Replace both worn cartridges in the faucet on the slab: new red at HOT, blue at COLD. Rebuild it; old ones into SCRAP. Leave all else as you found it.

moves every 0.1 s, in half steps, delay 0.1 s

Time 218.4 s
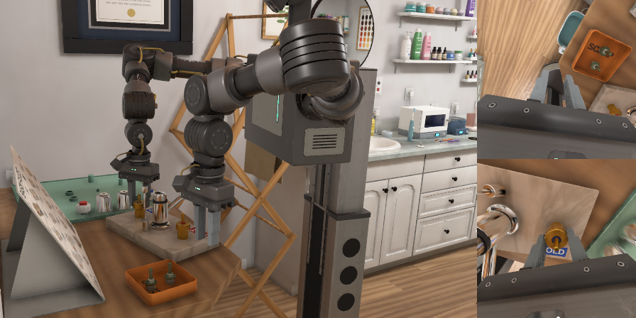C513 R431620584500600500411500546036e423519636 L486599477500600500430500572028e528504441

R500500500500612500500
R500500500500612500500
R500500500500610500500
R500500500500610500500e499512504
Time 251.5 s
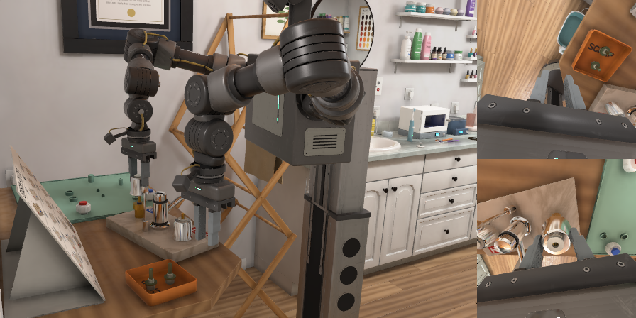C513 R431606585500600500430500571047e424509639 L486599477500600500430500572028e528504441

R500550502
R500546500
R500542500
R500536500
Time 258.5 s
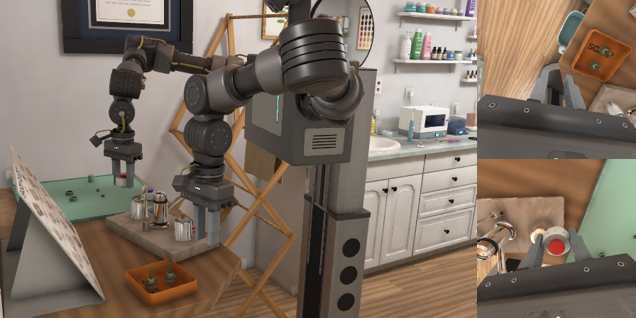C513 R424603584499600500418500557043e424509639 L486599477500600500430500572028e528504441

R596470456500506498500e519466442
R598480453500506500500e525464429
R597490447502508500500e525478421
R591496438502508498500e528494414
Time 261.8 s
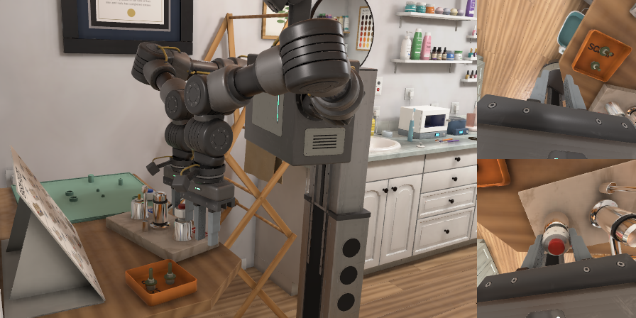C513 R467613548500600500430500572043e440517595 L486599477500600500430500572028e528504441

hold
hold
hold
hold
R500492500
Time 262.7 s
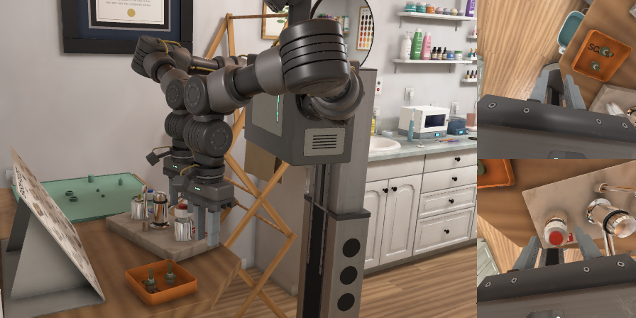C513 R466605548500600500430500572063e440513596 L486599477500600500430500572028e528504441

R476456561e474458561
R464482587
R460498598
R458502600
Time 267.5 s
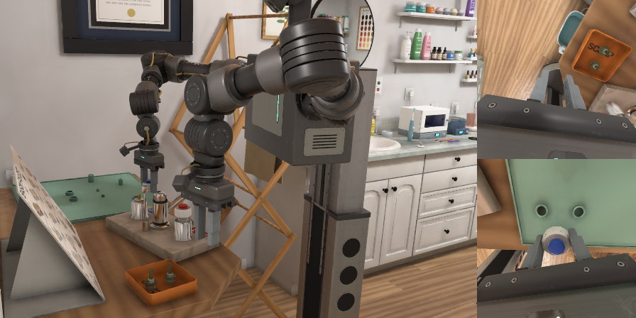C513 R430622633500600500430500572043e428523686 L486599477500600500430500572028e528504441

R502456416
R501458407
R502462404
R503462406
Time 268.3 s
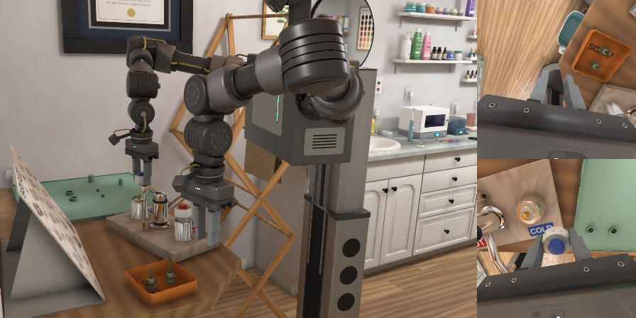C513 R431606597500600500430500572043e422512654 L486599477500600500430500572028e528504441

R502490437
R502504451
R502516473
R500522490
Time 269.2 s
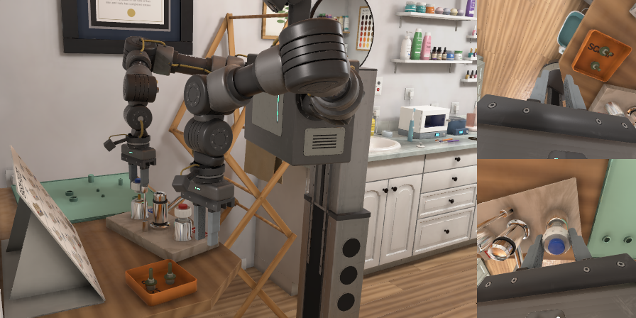C513 R431608584500600500430500572043e423513639 L486599477500600500430500572028e528504441

R500504502
R500510502
R500512502
R500510500
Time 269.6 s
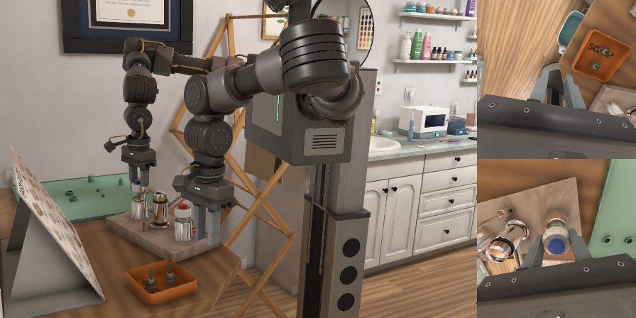C513 R431609584500600500430500572043e423514639 L486599477500600500430500572028e528504441

R500510500
R500512500
R500512500
R500510500
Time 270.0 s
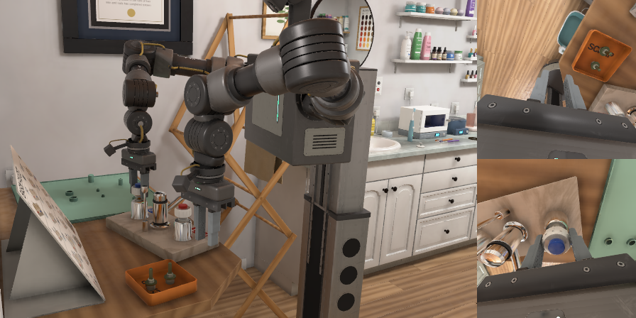C513 R431612584500600500430500572043e423516638 L486599477500600500430500572028e528504441

R500510500
hold
R500502500
hold
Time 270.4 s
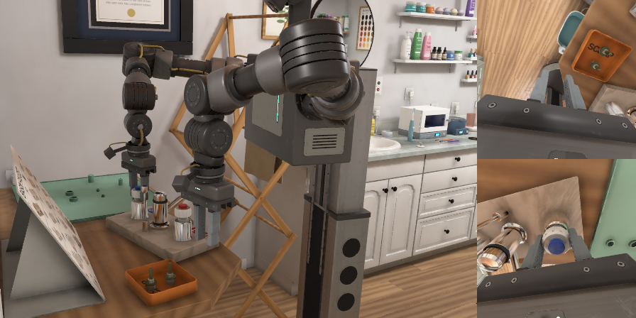C513 R431613584500600500430500572043e422517638 L486599477500600500430500572028e528504441

hold
hold
R502500502500500500519
hold
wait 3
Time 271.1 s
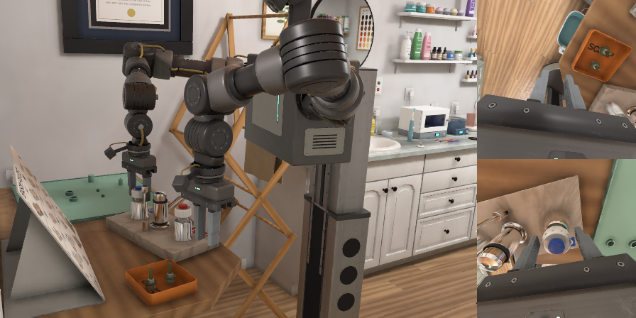C513 R431613584500600500430500572062e422517638 L486599477500600500430500572028e528504441

R498484500
R500462500
R500440500
R501430504
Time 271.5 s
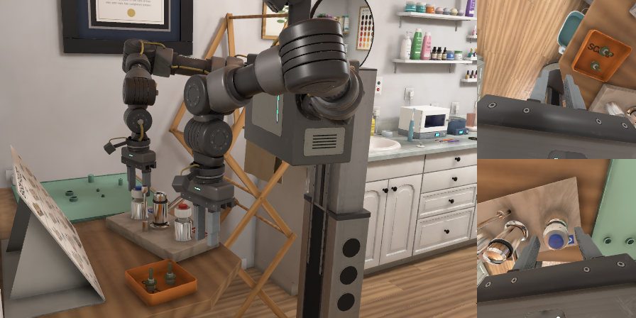C513 R431606584500600500430500572062e423513640 L486599477500600500430500572028e528504441

R499428516e512440522
R499430529e517424532
R498438539e519430539
R499450545
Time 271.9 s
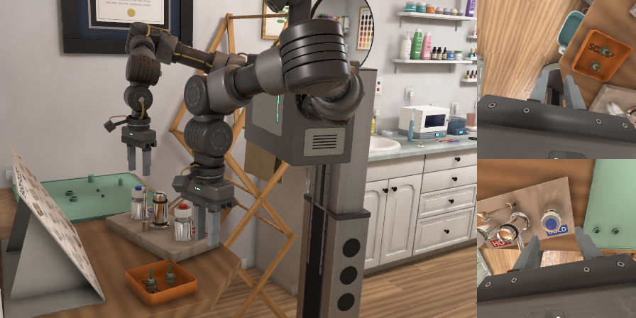C513 R431592590500600500430500572062e426499646 L486599477500600500430500572028e528504441

R499462545
R496470539
R498482525
R500492510
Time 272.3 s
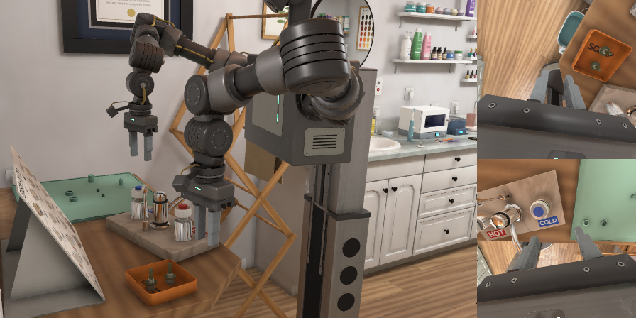C513 R430585597500600500430500572062e428494655 L486599477500600500430500572028e528504441

hold
hold
hold
hold
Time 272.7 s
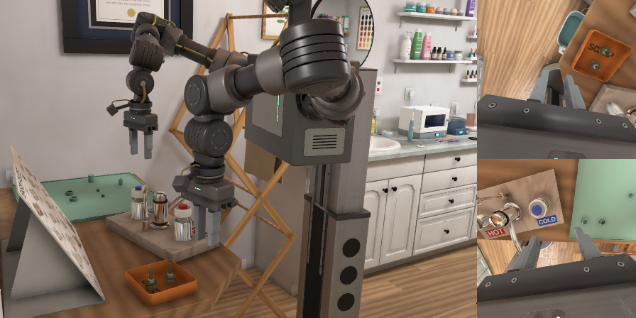C513 R431585597500600500430500572062e428494655 L486599477500600500430500572028e528504441

hold
hold
R500500500
hold
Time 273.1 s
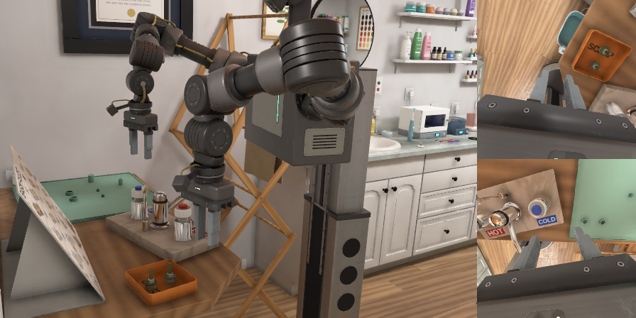C513 R431585598500600500430500572062e428494655 L486599477500600500430500572028e528504441

hold
hold
hold
hold
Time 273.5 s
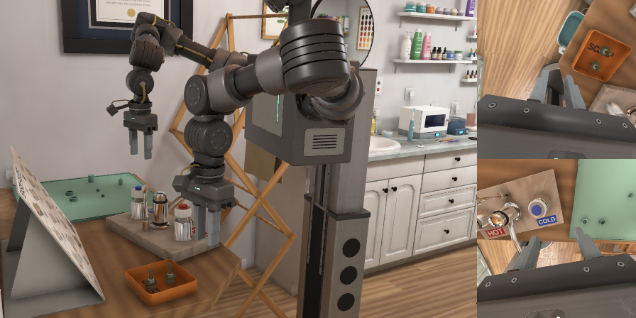C513 R430585598500600500430500572062e428494655 L486599477500600500430500572028e528504441

done
